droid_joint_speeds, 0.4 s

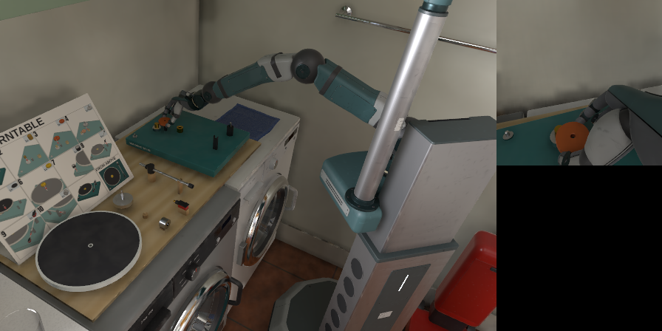R joints -49 62 63 3 52, 563 628 946, -10 61 -79, 99 16 0, 27, tips 14 18 124, 16 75 125, 6 45 62. Torso joints 670. Base. Camera -662 705 1678, 75 -26 -60, -26 -96 9

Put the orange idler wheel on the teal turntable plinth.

[0.00, 0.06, -0.01, -0.04, 0.00, 0.88, 0.000, 0.000, 0.000, 0.000, 0.000, 0.000, 0.000, 0.000, 0.000, 0.000, 0.000, 0.000, 0.000]
